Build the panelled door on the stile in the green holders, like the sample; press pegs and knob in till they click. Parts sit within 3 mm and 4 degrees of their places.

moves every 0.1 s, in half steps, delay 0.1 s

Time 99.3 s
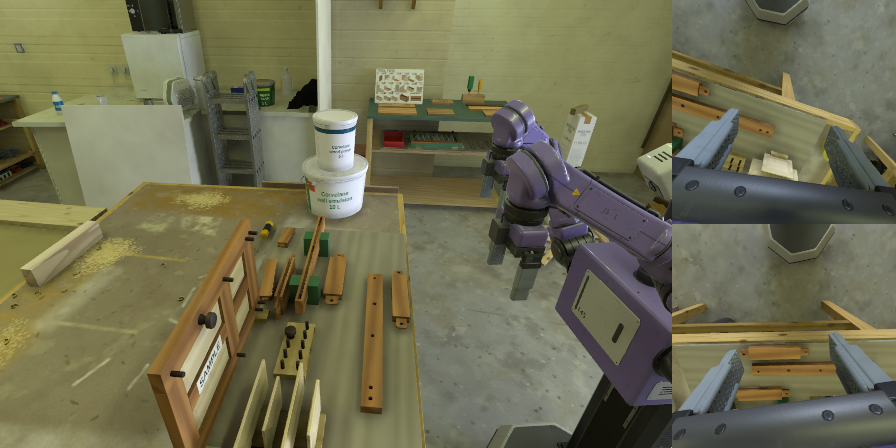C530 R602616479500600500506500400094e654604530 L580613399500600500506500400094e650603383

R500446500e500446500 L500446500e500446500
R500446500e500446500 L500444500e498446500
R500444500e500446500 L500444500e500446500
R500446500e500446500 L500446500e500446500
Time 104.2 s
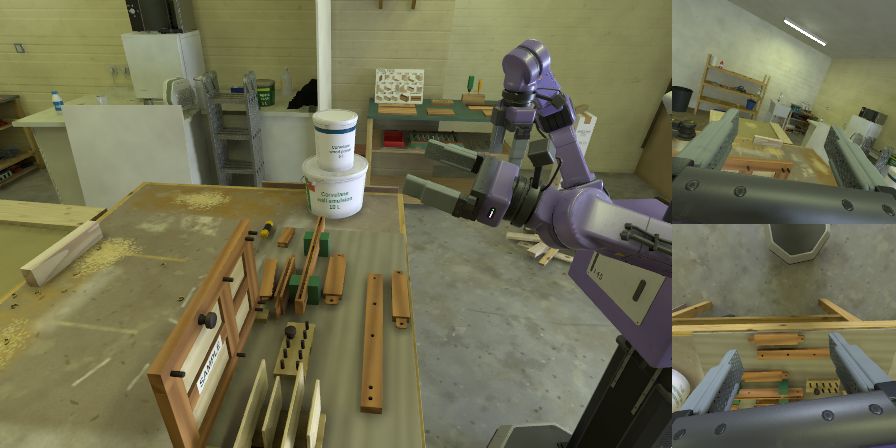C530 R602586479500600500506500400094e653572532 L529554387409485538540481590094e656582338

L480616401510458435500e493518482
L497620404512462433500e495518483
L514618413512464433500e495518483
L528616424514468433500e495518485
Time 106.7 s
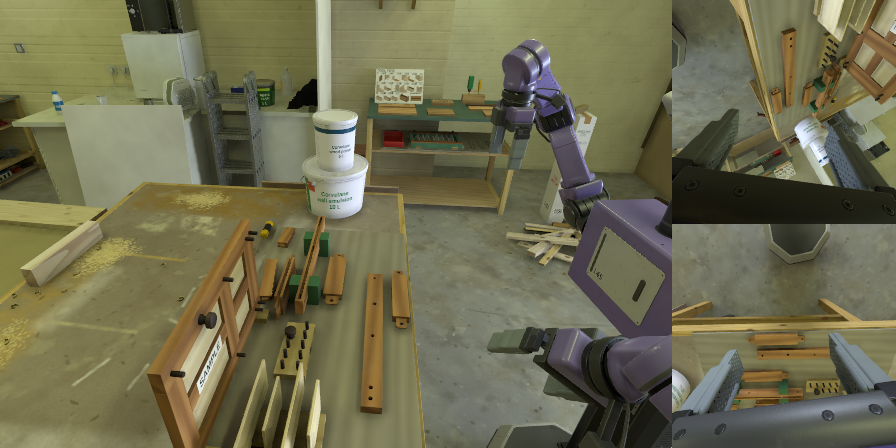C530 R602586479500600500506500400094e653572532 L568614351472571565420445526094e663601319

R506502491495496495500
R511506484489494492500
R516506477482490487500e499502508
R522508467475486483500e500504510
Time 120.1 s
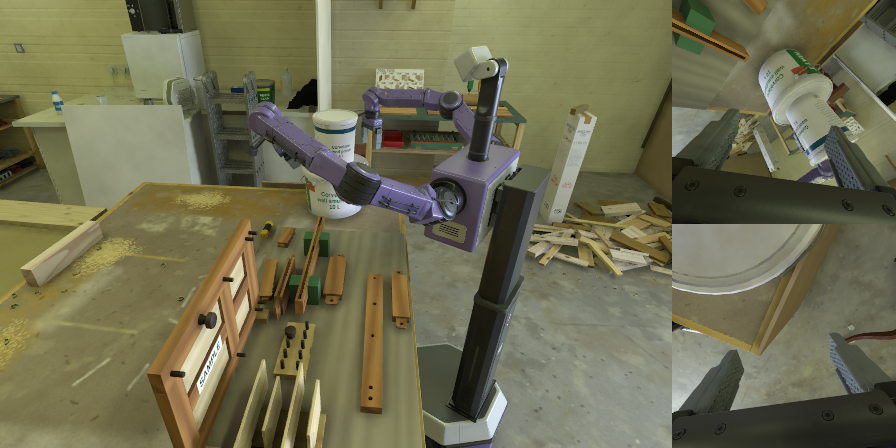C530 R540655696500600500449500586094e616599662 L463614562521571567456445571094e515601476

B500500510
B500500508
B500500506
B500500504
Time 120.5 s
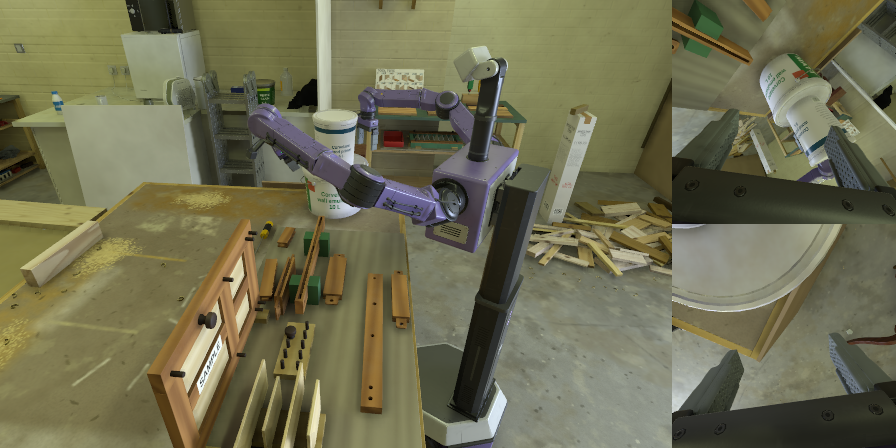C530 R535654694500600500447500585094e613599662 L463614557519571568454445570094e517601472

hold
hold
B500500501
hold
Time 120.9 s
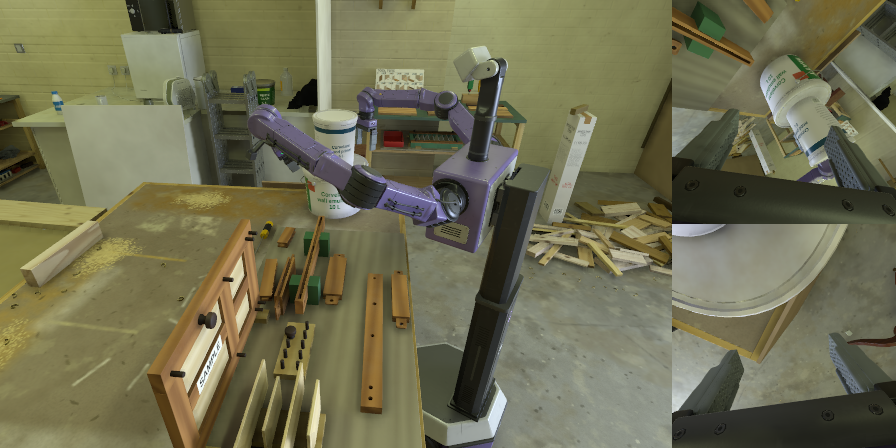C530 R534655693500600500446500584094e612599661 L463614556518571568454445570094e517601472

B500500501
B500500502
B500500503
B500500504
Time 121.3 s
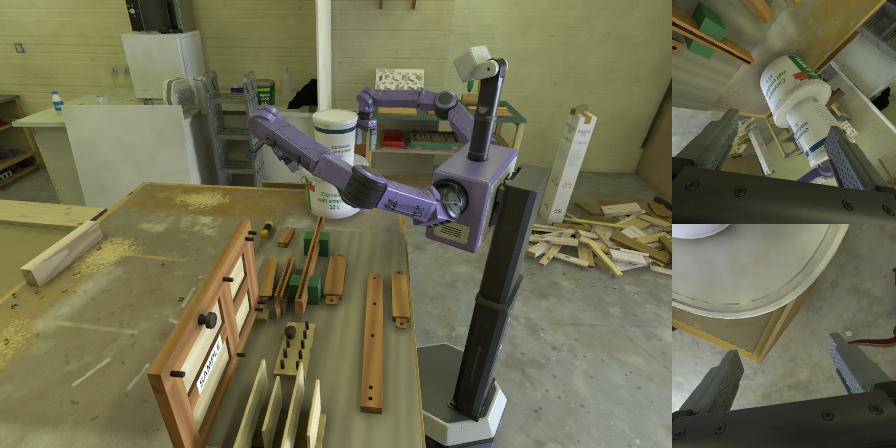C530 R533655693500600500446500584094e611599661 L463614555518571568453445569094e518601471

B500500504
B500500505
B500500505
B500500505
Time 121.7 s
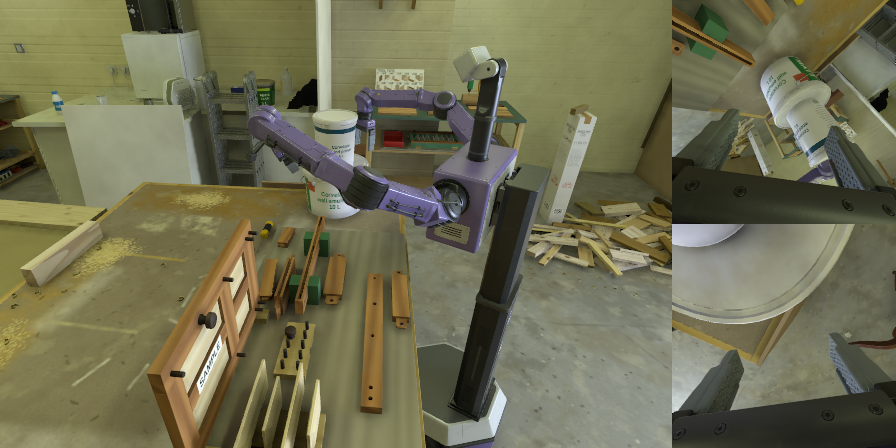C530 R532655692500600500445500583094e610599661 L463614553517571568452445569094e519601470

B500500506
B500500507
B500500507
B500500507
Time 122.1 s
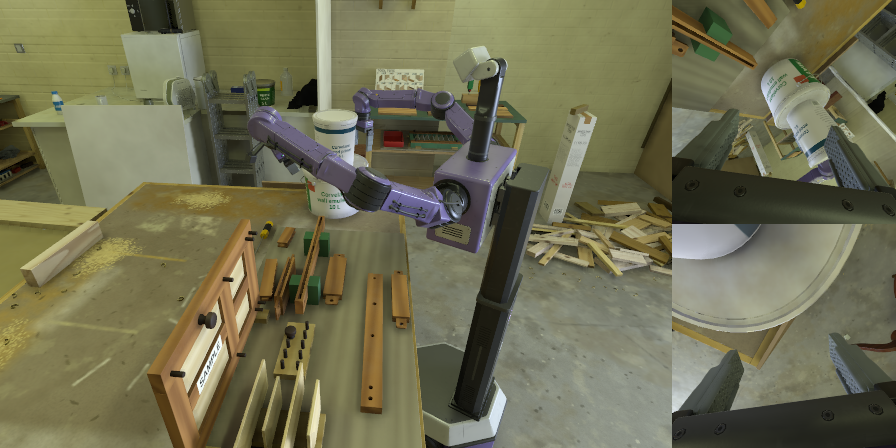C530 R529655690500600500443500582094e608599661 L462614551516571568451445568094e520601468

B500500507
B500500508
B500500508
B500500509
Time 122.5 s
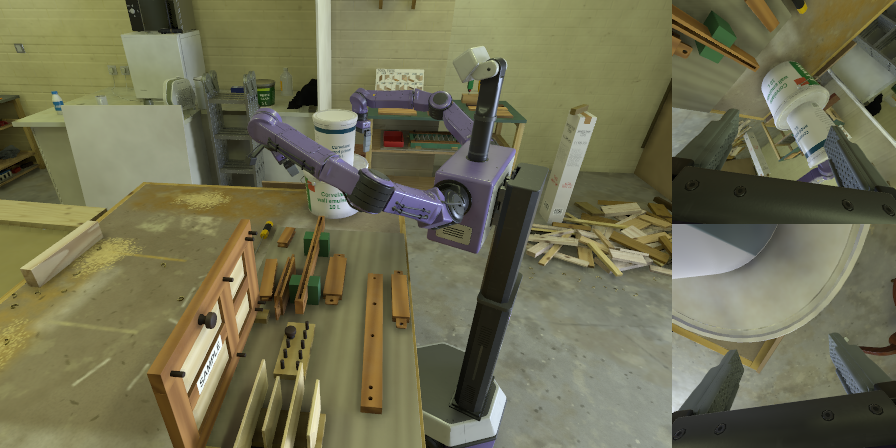C530 R526655688500600500441500581094e605599661 L462614547514571569450445567094e522601466

B500500509
B500500510
R498498491504498499500 B500500509
B500500509
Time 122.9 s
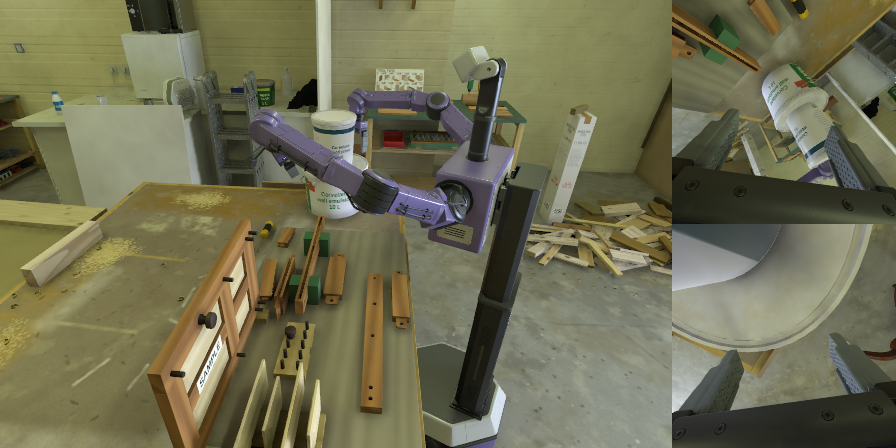C530 R523655687499600498441501581094e603600661 L462614544513571569448445566094e524601463

B500500509
B500500509
B500500509
B500500509
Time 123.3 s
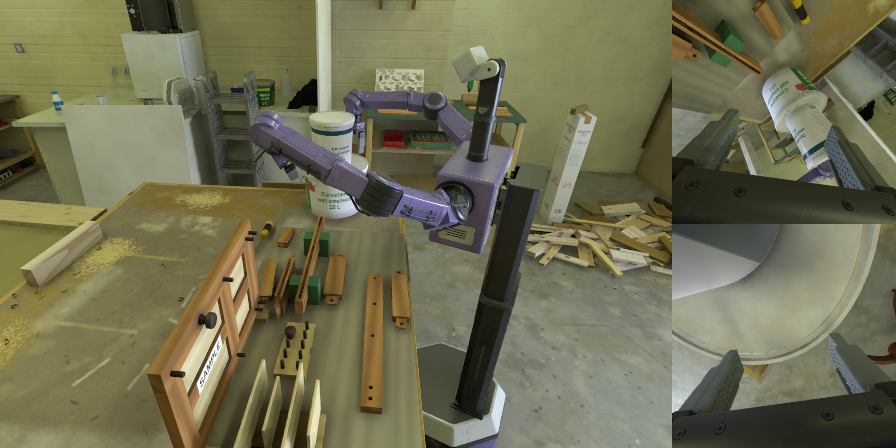C530 R519655683500600498439501579094e599599660 L463614539511571569446445564094e526601461

B500500509
B500500509
B500500509
B500500508
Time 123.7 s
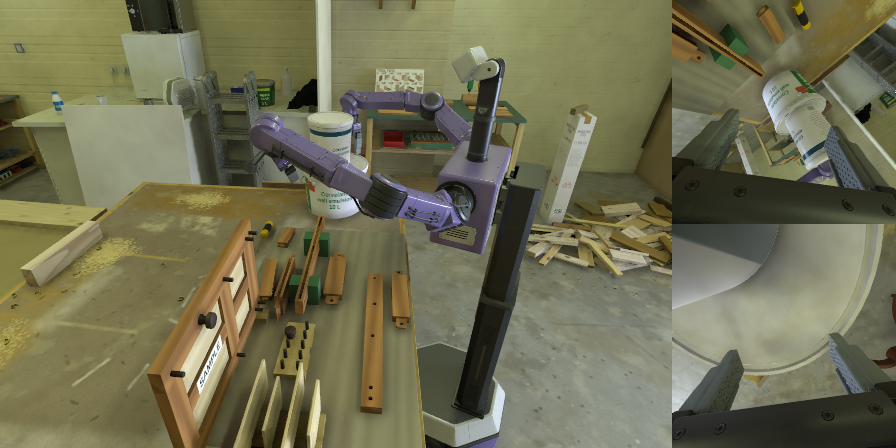C530 R516655681500600498437502578094e596600659 L463614535509571570445445563094e528601458

B500500508
B500500507
B500500507
B500500507
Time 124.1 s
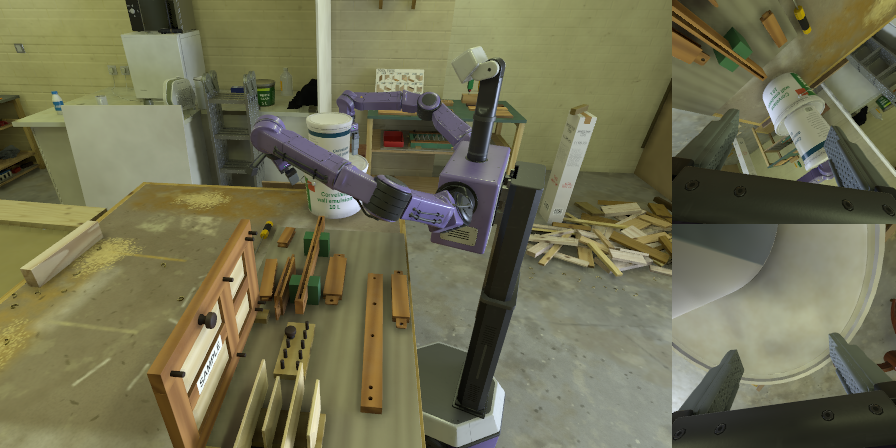C530 R512655678500600498435502576094e593600659 L463614531507571570443445561094e530601456

B500500507
B500500506
R499496494 B500500505
B500500505
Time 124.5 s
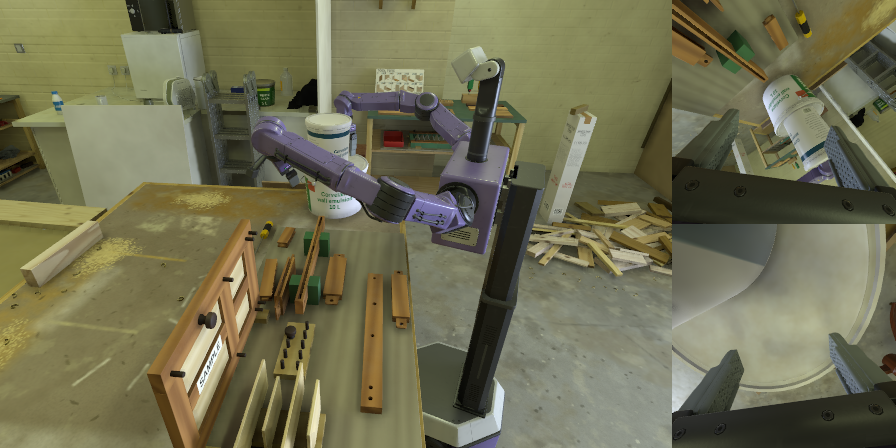C530 R509655676500600498434502575094e591600658 L463614528506571570442445560094e532601454

B500500505
B500500504
B500500503
B500500503
